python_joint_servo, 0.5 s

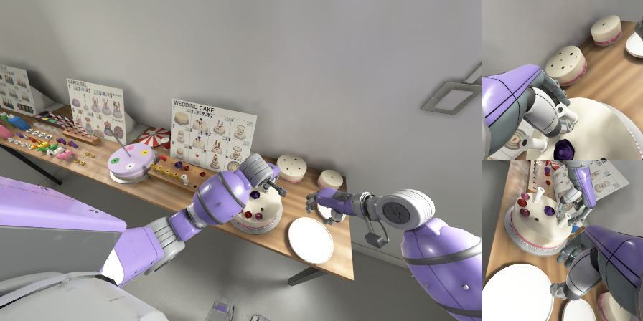R joints 29 44 -32 114 60 -66 -21, 385 -131 138, 0 0 -100, 50 86 0, 38, tips 15 21 124, 24 73 125, 6 73 125, -10 40 66. L joints 28 13 -34 106 5 -79 25, 452 44 112, -1 1 -100, -98 21 1, 24, tips 14 -26 124, 24 -64 126, 6 -64 126, -10 -43 57. Torso joints 521. Base. Head 20 48. Camera 99 27 636, 63 23 -74, 34 -94 0
right.servo_j([0.498, 0.763, -0.550, 1.996, 1.043, -1.160, -0.370])
right.gripper.move(0.038)
right.move_thumb(0.015, 0.021, 0.124)
right.move_index(0.024, 0.073, 0.125)
right.move_middle(0.006, 0.073, 0.125)
right.move_ring(-0.010, 0.040, 0.066)
left.servo_j([0.494, 0.220, -0.589, 1.846, 0.088, -1.377, 0.434])
left.gripper.move(0.024)
left.move_thumb(0.014, -0.026, 0.124)
left.move_index(0.024, -0.064, 0.126)
left.move_middle(0.006, -0.064, 0.126)
left.move_ring(-0.010, -0.043, 0.057)
torso.move(0.521)
base.move(0.000, 0.000, 0.000)
head.move(0.351, 0.839)

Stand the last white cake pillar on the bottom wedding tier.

left.servo_j([0.510, 0.218, -0.582, 1.879, 0.098, -1.425, 0.430])
left.gripper.move(0.031)
left.move_thumb(0.015, -0.024, 0.124)
left.move_index(0.024, -0.069, 0.126)
left.move_middle(0.006, -0.070, 0.126)
left.move_ring(-0.010, -0.041, 0.065)
